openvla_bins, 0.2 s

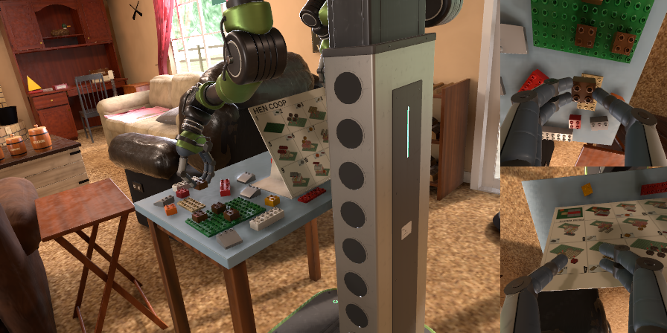R 279 -284 1221, 13 94 32, -75 31 -59, 43, tips 0 -31 145, 12 29 147, -12 29 147. L -149 41 1072, 15 92 35, -73 34 -59, 25, tips 0 20 144, 12 -22 146, -12 -22 146. Base. Camera 462, -13 -94 -33

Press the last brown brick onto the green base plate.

128 128 128 128 128 128 88 128 128 128 128 128 128 128 128 128 138 140 95 130 132 127 20 128 128 128 128 128 128 128 128 128 128 128 128
